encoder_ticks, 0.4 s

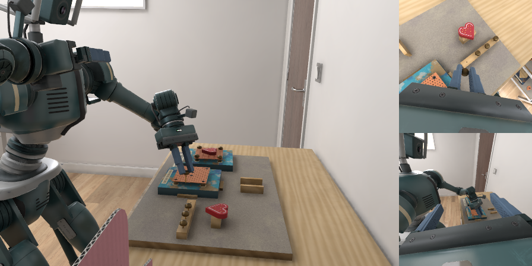R joints 32 44 25 113 -44 93 -39, 322 -258 416, 3 100 -7, 97 -1 24, 110. L joints 51 28 -55 118 -133 86 27, 458 24 120, 42 -38 -83, -68 -74 -1, 18. Torso joints 363. Base. Camera 707 -846 458, -23 94 -25, 97 24 2
2413,2549,2329,3339,1550,3107,1609,110,2627,2366,1418,3391,532,3026,2359,18,363,0,0,2048

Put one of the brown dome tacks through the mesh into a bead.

2413,2549,2329,3338,1549,3107,1608,110,2550,2525,1465,3537,576,2992,2339,10,363,0,0,2048
